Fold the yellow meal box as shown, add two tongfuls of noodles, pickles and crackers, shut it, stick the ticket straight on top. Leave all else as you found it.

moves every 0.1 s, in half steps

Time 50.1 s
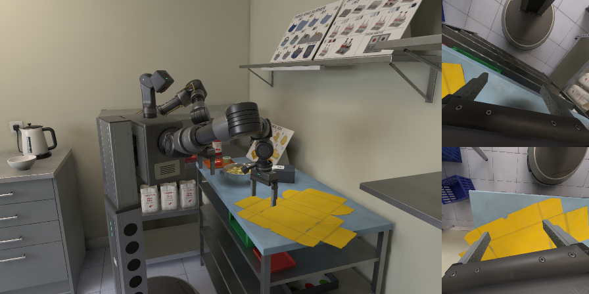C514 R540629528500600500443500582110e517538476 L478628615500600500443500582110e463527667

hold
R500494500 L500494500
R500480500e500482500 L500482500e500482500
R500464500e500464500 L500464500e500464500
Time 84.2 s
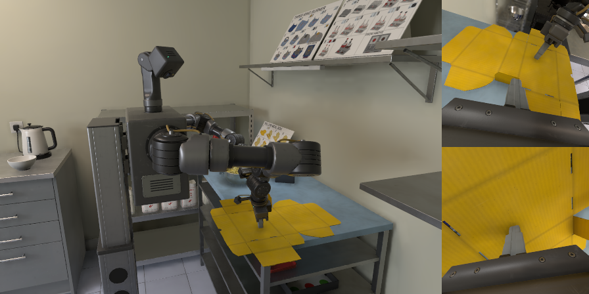C514 R538657526509595530491471595000e559564456 L541636573530562427407500462000e469569653

L504502501
hold
hold
hold
R496486487 L458506477507510496500
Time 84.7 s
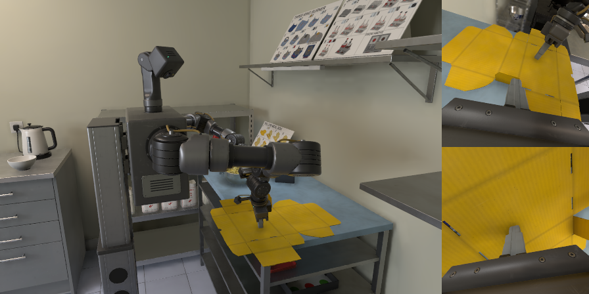C514 R538657526509595530491471595000e559564456 L541636573530562427407500462000e469569653

R496454473501504504500 L411510453514520489500e479488513
R513440451511520523500 L383510438517526486500
R532450430521538544500 L380508435517528486500
R550466417528552560500e477512300 L389520430519530485500
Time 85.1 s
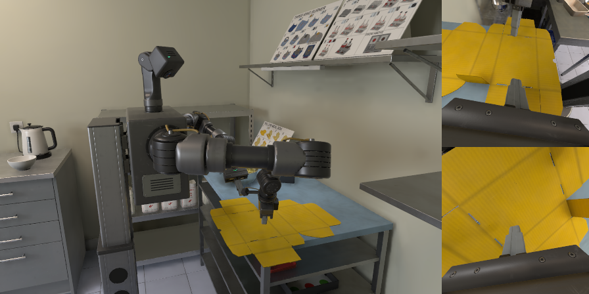C514 R541647515496593538514463592000e560560438 L518638561523568430403513481000e466568655

R561476414531556565500e458524309 L400534421517532480500
R566486418528554568500e449530343 L412550419516532476500
R566496424525550568500e450536381 L420560419514532472500
R567514434516536568500e471536445 L437566422512530475500
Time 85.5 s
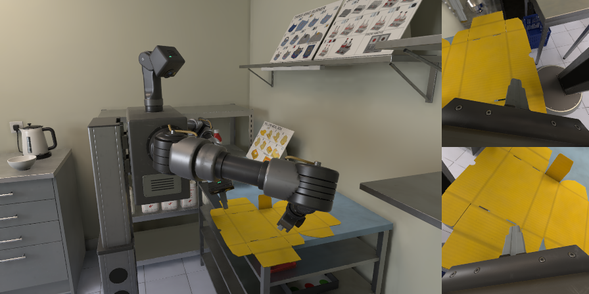C514 R555645498474576559563467571000e551565406 L500649544520572433405531505000e471577650

R570536440509522569500e499540507 L452570432509524480500
R570544451505514568500e524538558 L479554459504512487500
R567548457504512566500e529540586 L492542486501504496500
R545528472504508544500e521528569 L500532500
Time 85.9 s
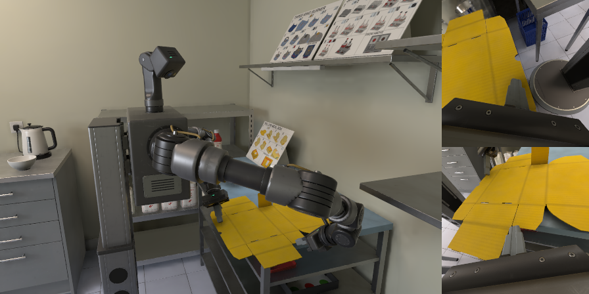C514 R569653488449555566578498563000e553572414 L496659537520572434408538514000e474590644

R517512489501502518500 L499530501
R494500511 L497520500
R486500528
R484500538
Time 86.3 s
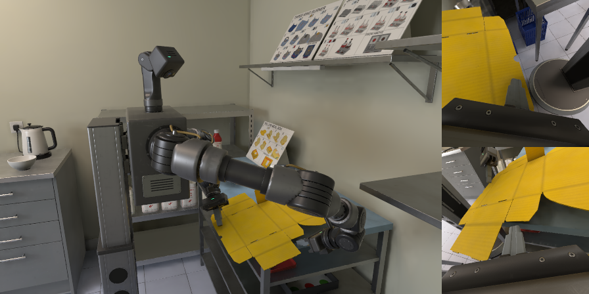C514 R568654491447553566578500562000e554575419 L496663537520572434408538514000e473593643

R484502541 L501500501
R488500528 L501488501
L503470500
L511454500509506494500
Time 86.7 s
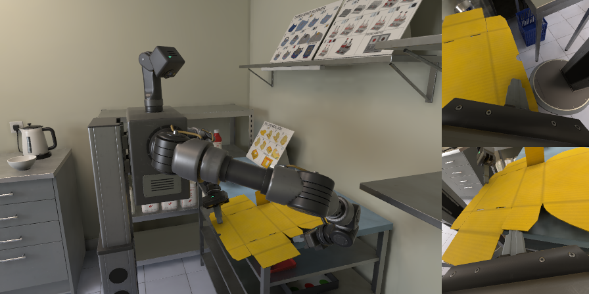C514 R566654496447553566578500562000e554575420 L496659537520572434408538514000e473591644

L523450503520514486500
L544456505533526479500
R500502500 L566472508543536478500e615400432
L583488508550542476500e619398413
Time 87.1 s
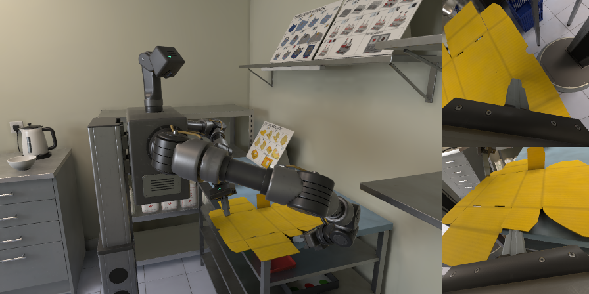C514 R566654496447553566578500562000e554575420 L506651538520583448420544541000e489576637

L590496509551544478500e605404402
L590500509551544478500e588418396
L589502511548544478500e570432400
L579514509540536481500
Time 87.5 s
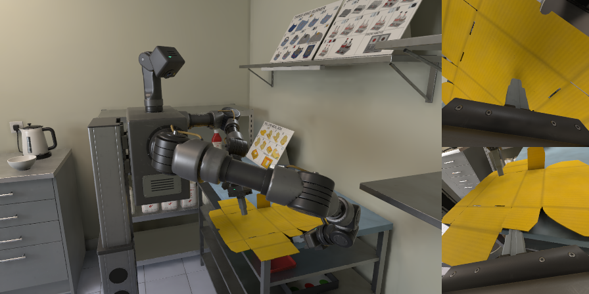C514 R566654495447553566578500562000e554576420 L525652540522594473445535576000e507559617

L565532509531526486500
L540534506517514492500
L514528503
L500522503
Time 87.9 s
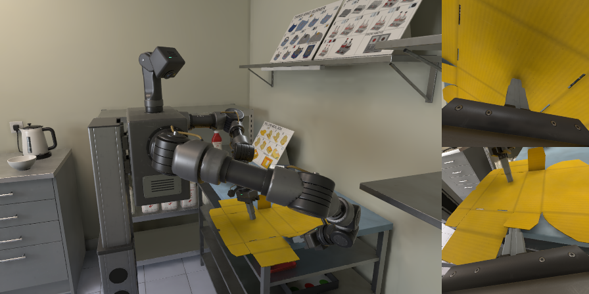C514 R566654495447553566578500562000e554576420 L532657541524595480454529584000e512560608

R499498501 L499522501
R494484514499506499500 L499522501
R493464532494514497500
R490456547492522494500
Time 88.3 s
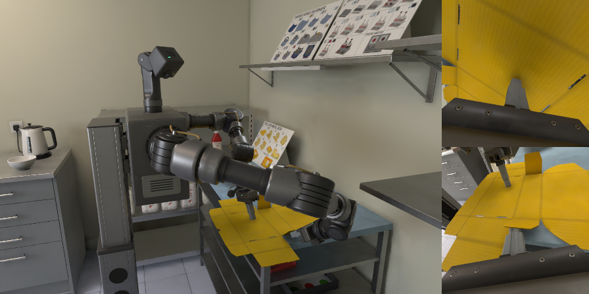C514 R564649500452556568582500557000e553575417 L532657541525595480454530584000e511561609

R487460555490524493500
R484474561492526494500
R484488566490526496500
R483510565490526496500
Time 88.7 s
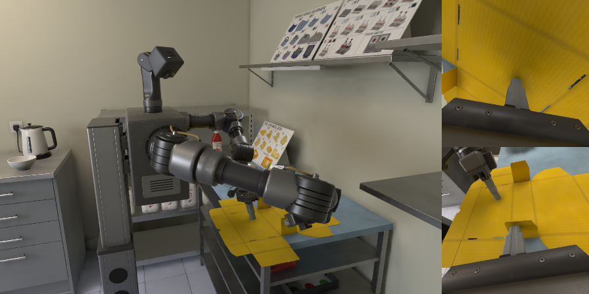C514 R561645510466562571590500544000e552574412 L532657541525595480454530584000e511561609

R485526562490524496500
R487544552492520497500
R491554542493516499500
R494542525
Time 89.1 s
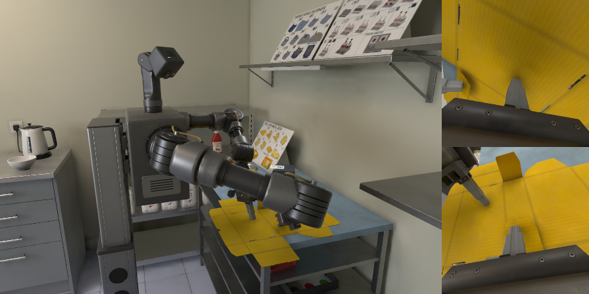C514 R558652521477567571595500530000e552581418 L532657541525595480454530584000e511561609

R499518510500504500500
R507476476 L499522501
R516440445
R519414417506508500500
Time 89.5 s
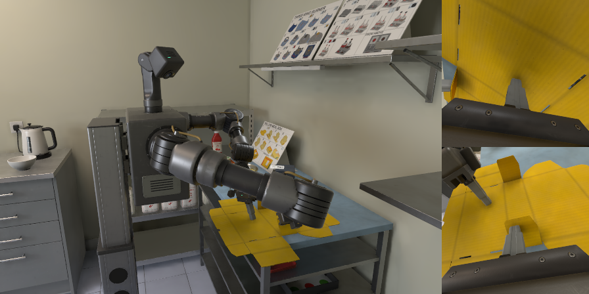C514 R559649517479567571596500528000e551578413 L532657541525595480454530584000e511561609

R515412404513516504500
R509440427513514504500
R506472466
hold
